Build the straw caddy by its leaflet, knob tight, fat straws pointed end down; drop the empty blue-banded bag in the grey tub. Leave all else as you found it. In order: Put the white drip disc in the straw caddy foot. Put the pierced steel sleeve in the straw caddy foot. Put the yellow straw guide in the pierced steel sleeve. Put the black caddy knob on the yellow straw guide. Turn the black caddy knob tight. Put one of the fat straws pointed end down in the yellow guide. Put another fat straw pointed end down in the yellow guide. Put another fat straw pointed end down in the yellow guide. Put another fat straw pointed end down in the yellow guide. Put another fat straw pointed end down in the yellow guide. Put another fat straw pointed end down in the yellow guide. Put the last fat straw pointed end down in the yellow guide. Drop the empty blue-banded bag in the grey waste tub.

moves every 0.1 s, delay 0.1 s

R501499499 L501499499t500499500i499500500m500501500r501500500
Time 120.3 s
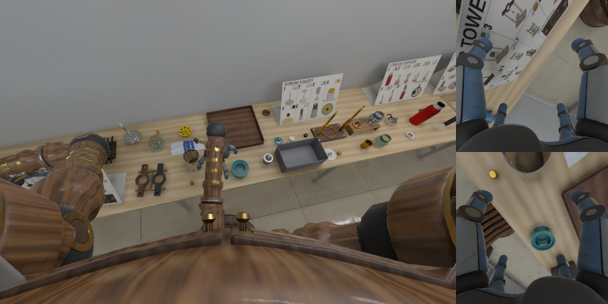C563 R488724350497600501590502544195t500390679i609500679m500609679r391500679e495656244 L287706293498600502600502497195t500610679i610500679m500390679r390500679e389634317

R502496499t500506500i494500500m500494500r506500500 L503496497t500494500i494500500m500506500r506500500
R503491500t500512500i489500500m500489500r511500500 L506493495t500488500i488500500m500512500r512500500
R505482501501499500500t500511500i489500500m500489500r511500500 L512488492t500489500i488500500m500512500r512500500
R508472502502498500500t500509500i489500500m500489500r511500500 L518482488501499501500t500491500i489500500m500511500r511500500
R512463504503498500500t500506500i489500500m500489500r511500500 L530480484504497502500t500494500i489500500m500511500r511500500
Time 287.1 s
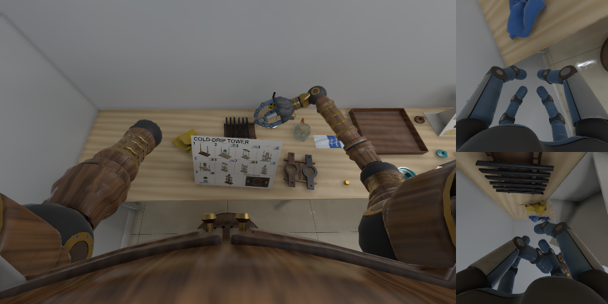C563 R541693392418557495468447421000t500534619i520500679m500534679r480500679e628644296 L348690274468587536592519535038t500529679i529500679m500471679r471500679e429636332

R497529485520483484500
R503532489520484485500t500500502
R508533491519484485500e505497498
R510530494517486487500e506496498
R510524496514489490500t500500498
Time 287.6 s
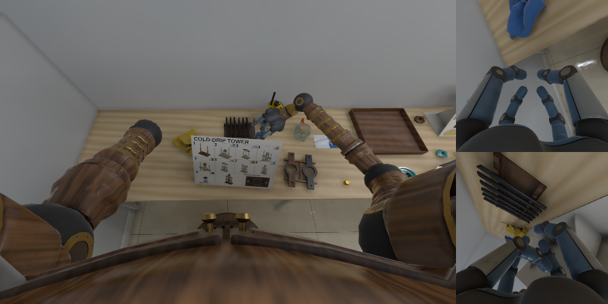C563 R541712386440580498488489401000t500534621i520500679m500534679r480500680e630643294 L348690274468587536592519535038t500529679i529500679m500471679r471500679e429636332

R506516496510493493500
R504510497506496495500
hold
R500500499t500500501
R499499499500500500500
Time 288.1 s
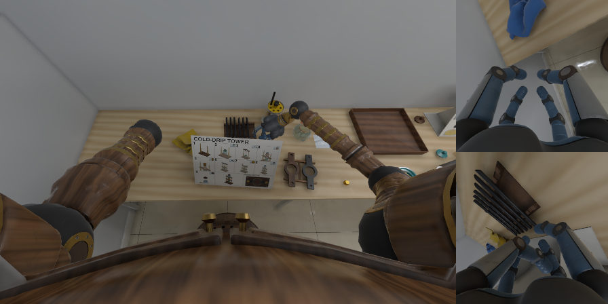C563 R545721385450586505501506400000t500534619i520500679m500534679r480500680e632643292 L348690274468587536592519535038t500529679i529500679m500471679r471500679e429636332

Rt500500502
hold
hold
R497504499t500500498
R493511500
R487521500
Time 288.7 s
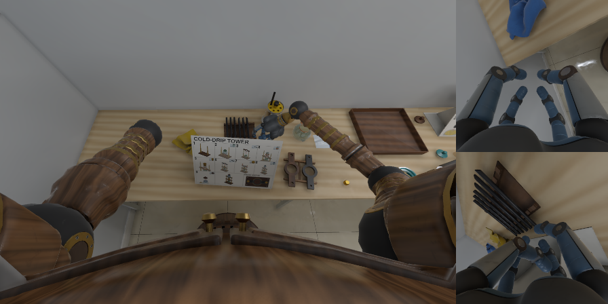C563 R544721385450586505501506400000t500534621i520500679m500534679r480500680e632643292 L348690274468587536592519535038t500529679i529500679m500471679r471500679e429636332

R483527501
R483525501t500500501
R487520500
R491513499t500500502
R494508499
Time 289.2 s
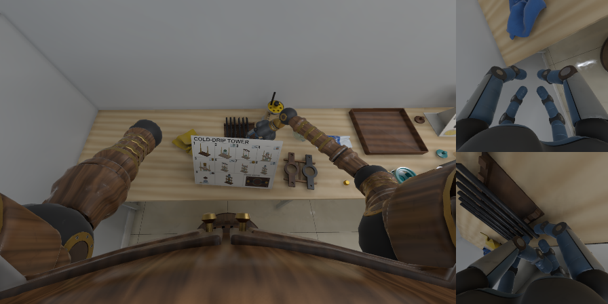C563 R537734385450586505501506400000t500534620i520500679m500534679r480500680e624648295 L348690274468587536592519535038t500529679i529500679m500471679r471500679e430636332

R498504500
Rt500500498
hold
R500499499
hold
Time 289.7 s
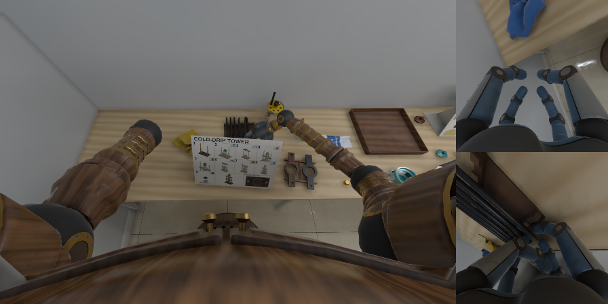C563 R535737386450586505501506400000t500534620i519500679m500534679r480500679e622649295 L348690274468587536592519535038t500529679i529500679m500471679r471500679e429636332

Rt500500501
hold
Rt500500502
Ri496500500r504500500
hold
Rt500500498r504500500
Ri496500500r504500500
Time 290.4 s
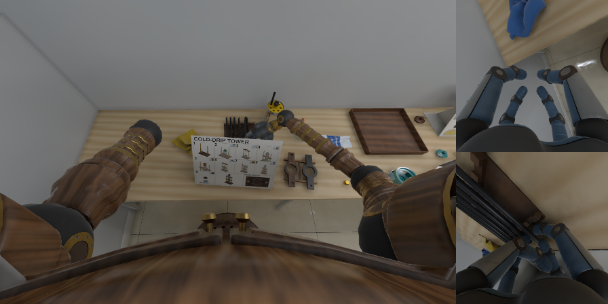C563 R535737386450586505501506400000t500534622i517500679m500534679r483500680e622649295 L348690274468587536592519535038t500529679i529500679m500471679r471500679e429636332

Ri496500500r504500500
Ri496500500r504500499
Rt500500501i496500499r506500498
Ri495500499r506501498
Rt500500502i494500498r507501497
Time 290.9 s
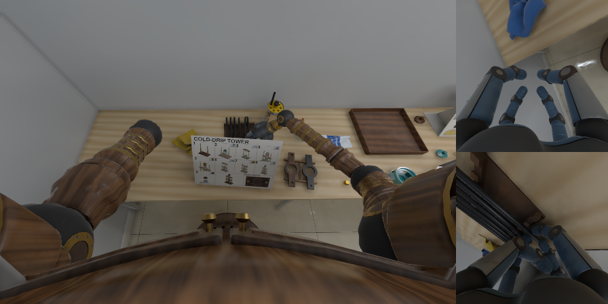C563 R535737386450586505501506400000t500534620i514500680m500534679r486500680e622649295 L348690274468587536592519535038t500529679i529500679m500471679r471500679e429636332

Ri492501497r508501496
Ri491501495r509500495
Rt500500498
hold
R500498499
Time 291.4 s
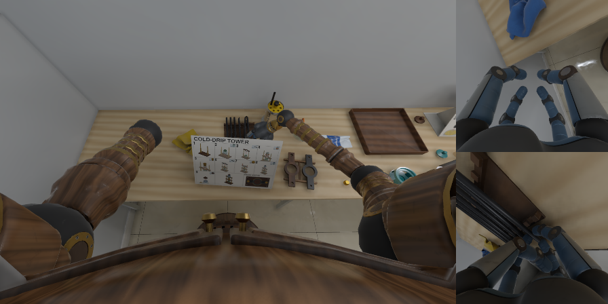C563 R535737386450586505501506400000t500534620i514500681m500534679r487501680e622649295 L348690274468587536592519535038t500529679i529500679m500471679r471500679e429636332

R500494499
R500487499
R501475499498502502500
R502463499494505505500e510490503
R504452498489509509500
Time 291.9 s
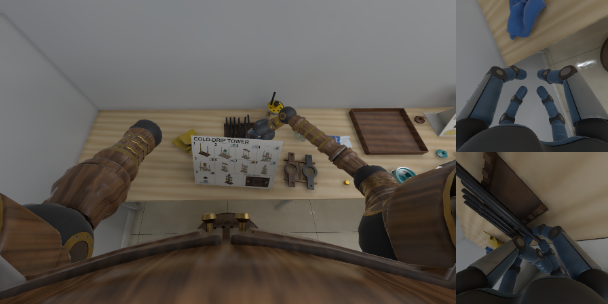C563 R535728386448585504498504400000t500534619i514501681m500534679r487501680e624648295 L348690274468587536592519535038t500529679i529500679m500471679r471500679e429636332

R506445497484512513500
R507440498481514515500
R506439498481514516500e508494499
R506439498481514516500e508494498
R507440498480515516500e506497496
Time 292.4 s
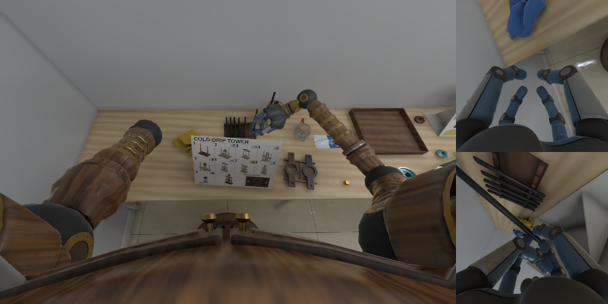C563 R538697385429570496476471407000t500534619i514501681m500534679r487501680e630644292 L348690274468587536592519535038t500529679i529500679m500471679r471500679e429636332

R511441500480515517500e505499493
R516443503480516517500e505500492
R523448508480516517500e505500492
R529454512480516518500e504500493
R536460517480517518500e503500493
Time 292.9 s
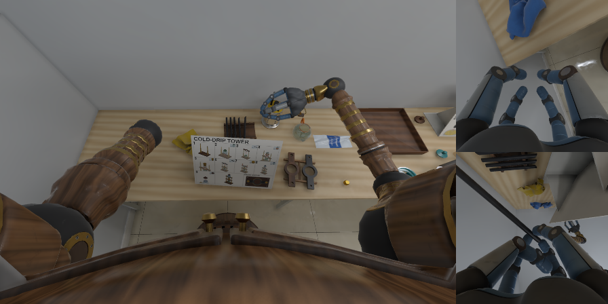C563 R547665388411545500466431436000t500534620i514501681m500534679r487501680e635643287 L348690274468587536592519535038t500529679i529500679m500471679r471500679e429636332

R541465522480518517500e503499495
R544471527481518517500e503497499
R544477531481517517500e502496504
R543484536482517516500e501495509
R539490539483516514500e499494513
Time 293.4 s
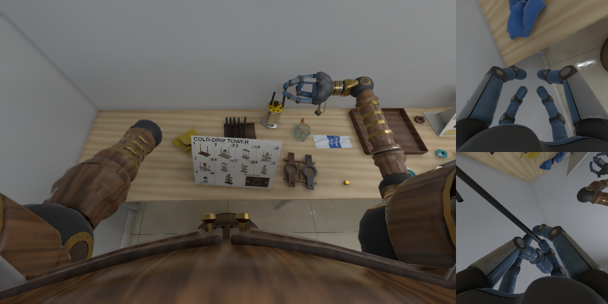C563 R570648403404519519477405477000t500534619i514501681m500534679r487501680e637642285 L348690274468587536592519535038t500529679i529500679m500471679r471500679e429636332

R532495536486513512500e498494516
R525499530489511509500e497495515
R516501521493508506500e497496511
R508500512496505504500
R503501504
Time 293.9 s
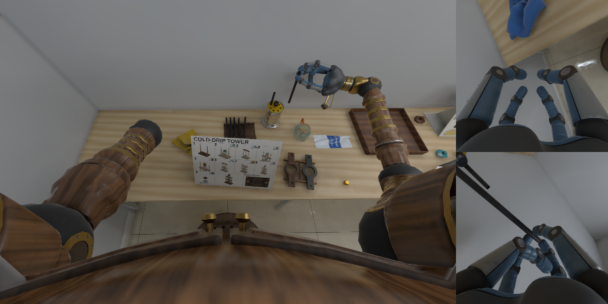C563 R584647420407508535492400501000t500534620i514501681m500534679r487501680e637638291 L348690273468587536592519535038t500529679i529500679m500471679r471500679e429636332

R500500500
hold
hold
R499499499
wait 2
R494499499
R488499500
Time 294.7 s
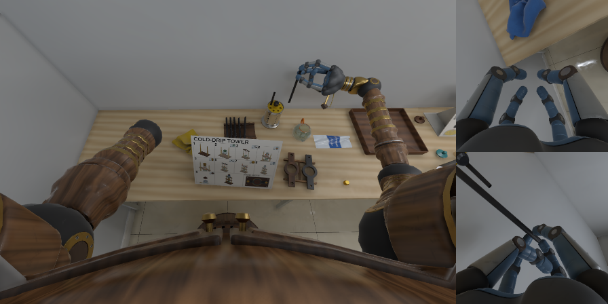C563 R585647421407507536493400503000t500534620i514501681m500534679r487501680e636638292 L348690274468587536592519535038t500529679i529500679m500471679r471500679e429636332

R479499502501500501500
R471500503501500502500
R465500503501500503500e488509505
R465501503e489508504
R474508501501500501500e489508504
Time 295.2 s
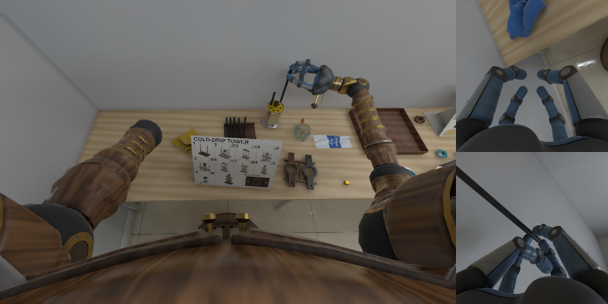C563 R573647423407504536496400501000t500534619i514501681m500534679r487501680e632642293 L348690274468587536592519535038t500529679i529500679m500471679r471500679e429636332

R487515500501500501500e489507504
R496520500e490506503
R499521499e492504503
R499516499e494503503
R499511498e496501503
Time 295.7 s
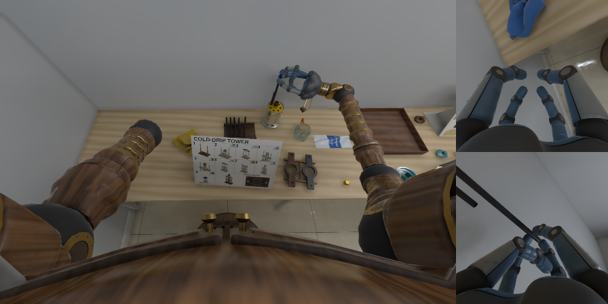C563 R566656424407502536498400500000t500534620i514501681m500534679r487501680e627646294 L348690274468587536592519535038t500529679i529500679m500471679r471500679e429636332

hold
hold
R500499499
hold
hold
R499502499
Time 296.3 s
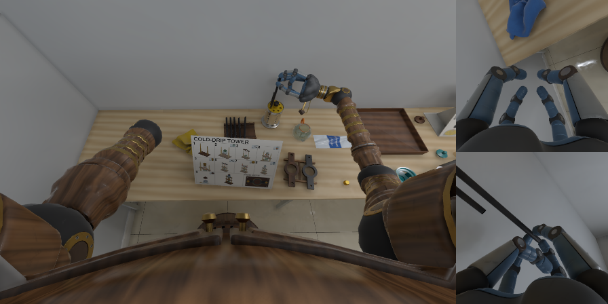C563 R566659424407503536497400500000t500534619i514501681m500534679r487501680e626646294 L348690274468587536592519535038t500529679i529500679m500471679r471500679e429636332

R498505499
R499507499
R499508499
R499509500
R499511501
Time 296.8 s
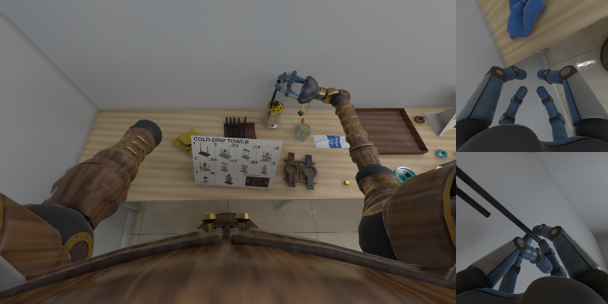C563 R565662424407502536498400500000t500534620i514501681m500534679r487501680e625647295 L348690274468587536592519535038t500529679i529500679m500471679r471500679e429636332

R499517501
R499524500500501500500e492501508
R500529499e491501509
R500530499e490501511
R499523499
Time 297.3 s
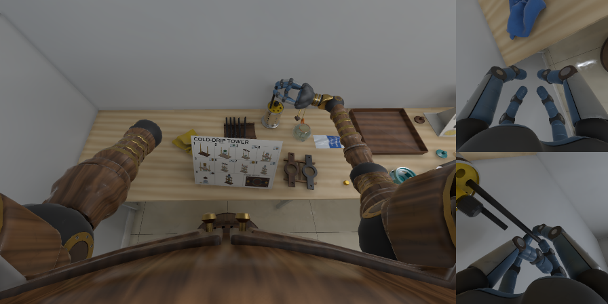C563 R565674425407502536498400500000t500534619i514501681m500534679r487501680e621648298 L348690274468587536592519535038t500529679i529500679m500471679r471500679e429636332

R499515498
R500507498
hold
hold
hold
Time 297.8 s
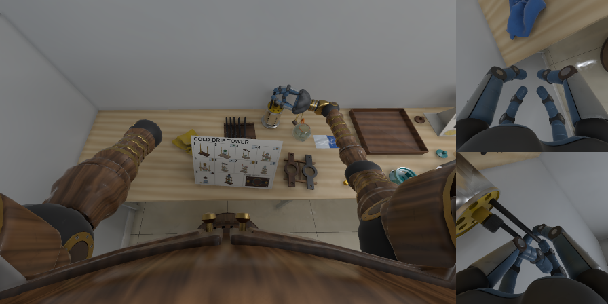C563 R565682425407502537498400500000t500534619i514501681m500534679r487501680e618649300 L348690273468587536592519535038t500529679i529500679m500471679r471500679e429636332

hold
Rt500500502i504500501r496500501
hold
hold
Ri503500500r496500500
Rt500500498i504500500r496500500
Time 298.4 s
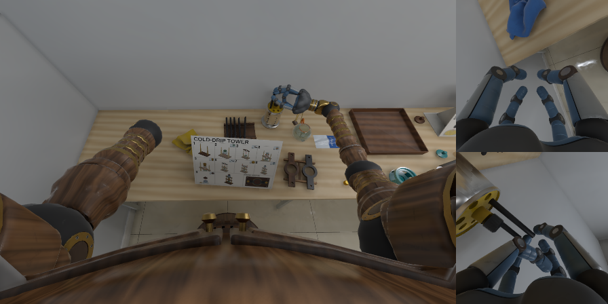C563 R565682425407502537498400501000t500534621i517501681m500534679r484501681e618649300 L348690273468587536592519535038t500529679i529500679m500471679r471500679e429636332

Rt500499498r496500500
Ri503499500
Rr499499500
Ri501499499r500499499
Rt500501501i500500499
Rt500501502i499500499r500500499
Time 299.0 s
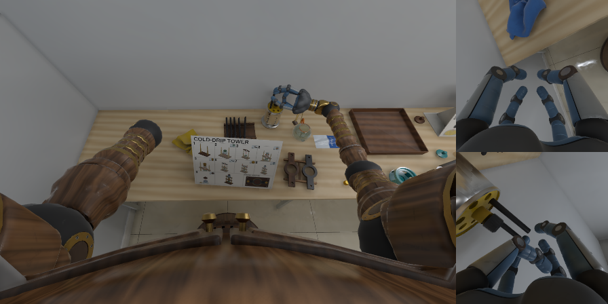C563 R565682425407502537498400501000t500533619i521500681m500534679r480500680e618649300 L348690273468587536592519535038t500529679i529500679m500471679r471500679e429636332

Ri498500499
R500498499
R501493498t500500498i499500499
R504487497
R510477495500499500500
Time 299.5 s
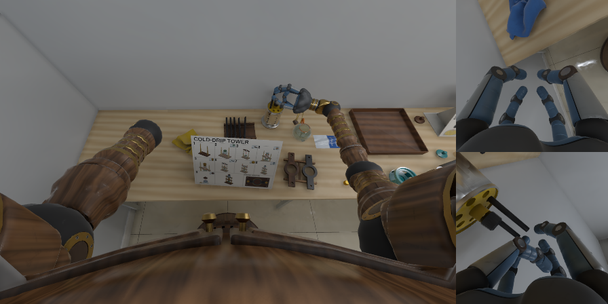C563 R566680424407503537498400501000t500534620i520500679m500534679r480500679e619649299 L348690273468587536592519535038t500529679i529500679m500471679r471500679e429636332

R516469492e516492494
R516468489501498500500t500500501e517492492
R512473487503497498500e513494494
R497487484507494495500t500500502e507495499
R480502481511490491500
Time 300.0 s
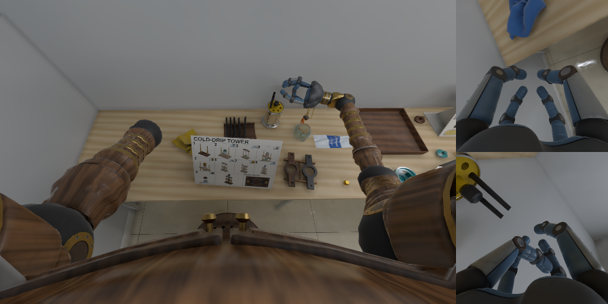C563 R573666420406504534495400497000t500534620i520500679m500534679r480500679e626647294 L348690274468587536592519535038t500529679i529500679m500471679r471500679e429636332

R465514477515486488500
R456520473518484485500t500499498e494502506
R453523471519483484500t500499499e496501505
R454522470520482484500t500500498e496500505
R454522469520482483500e496501505
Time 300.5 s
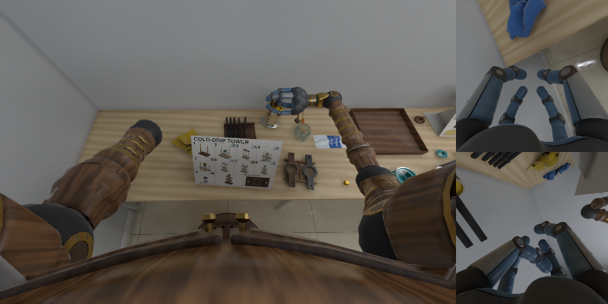C563 R551677405403522511475411462000t500534620i520500679m500534679r480500679e625648294 L348690274468587536592519535038t500529679i529500679m500471679r471500679e429636332

R454522470519483483500t500501500e497500505
R459523472519483483500t500500502e497498506
R465524475520483483500e498497507
R474526478520483483500e500496508
R483528481520484483500t500500501e502495507
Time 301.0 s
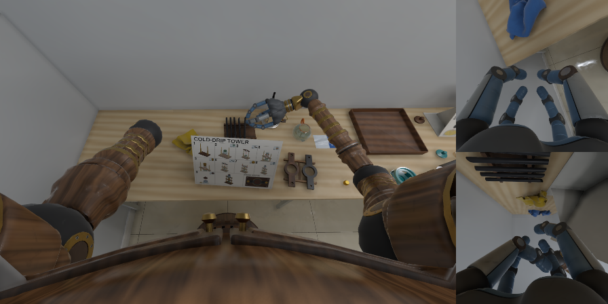C563 R529692389415552494471443423000t500534621i520500679m500534679r480500679e624648295 L348690274468587536592519535038t500529679i529500679m500471679r471500679e429636332

R493529485520485484500t500500498e504494505
R502530489521485484500e506494502
R512532493521486483500e508494499
R519532496521487484500e509495496
R521528498518488486500t500500501e509495495
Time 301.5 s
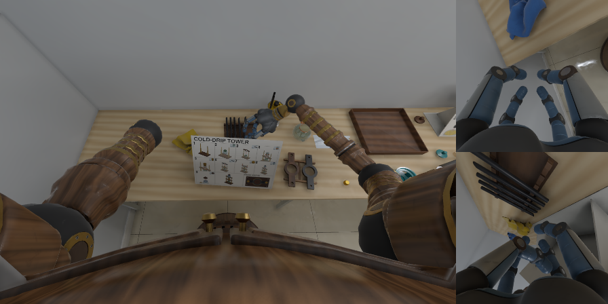C563 R531710384437578498486486402000t500534619i520500679m500534679r480500679e627646295 L348690274468587536592519535038t500529679i529500679m500471679r471500679e429636332

R518523498515490488500e507497495
R513516498510494492500t500500502e505498496
R508510499506497495500
hold
Rt500500498
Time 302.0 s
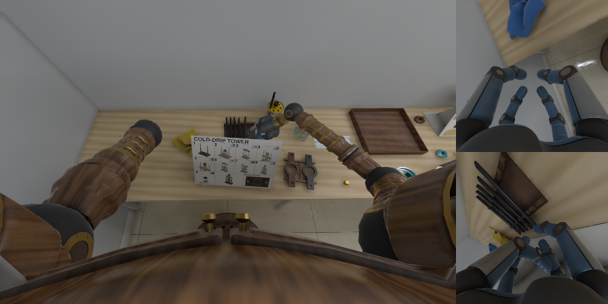C563 R539721384449586508499509400000t500534622i520500679m500534679r480500679e631644292 L348690274468587536592519535038t500529679i529500679m500471679r471500679e429636332

R500499499500500500500
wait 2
Rt500500501
hold
Rt500500502
R499500499
R497505499
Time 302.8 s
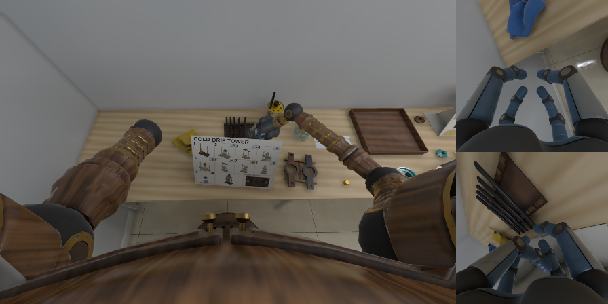C563 R539721384450586508499509400000t500534621i520500679m500534679r480500679e631644292 L348690274468587536592519535038t500529679i529500679m500471679r471500679e429636332

R493511501501501500500t500500498
R486520503501503500500
R481527503500503499500
R482525503500502499500
R486519502501502500500t500500501
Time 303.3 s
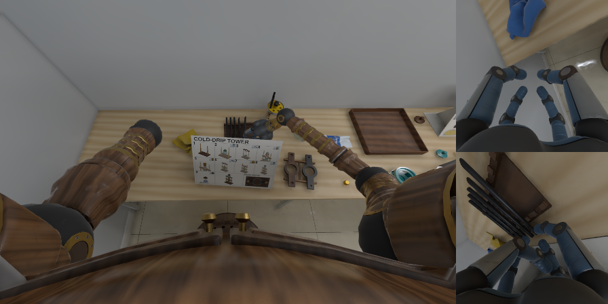C563 R532731386450586510496509400000t500534619i520500679m500534679r480500679e625648293 L348690274468587536592519535038t500529679i529500679m500471679r471500679e429636332

R492513501
R495509500t500500502
R498504499
R499501499
Rt500500498
